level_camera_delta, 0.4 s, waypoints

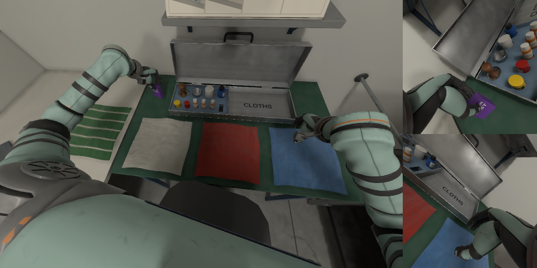R 308 415 219, 0 100 0, 29 0 96, 47, tips 12 10 104, 18 69 105, 3 69 105. L -224 429 483, 0 100 0, -45 0 -89, 15, tips 13 -26 104, 18 -53 105, 3 -53 105. Base. Head 17 54. Camera 542, -3 88 47, 100 4 0

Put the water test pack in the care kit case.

R500500500500500500501t500500500i500500500m500500500 L525500423499526499485t500496499i500503499m500501499 B500500500 E499500
